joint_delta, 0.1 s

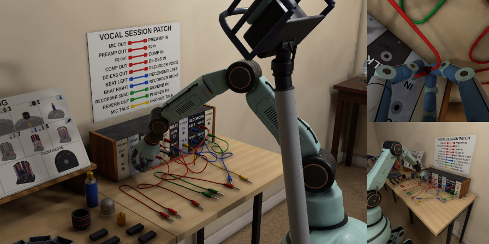R joints -22 25 92 -32 29 -57, 591 194 49, 47 -1 -88, -20 97 -12, 6, tips 0 -15 146, 7 6 144, -5 8 144. Torso joints 131. Base. Camera -597 1187 782, 65 -68 -33, -72 -69 0

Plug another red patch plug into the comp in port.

R500501496505501494523t500530480i471481472m527479473
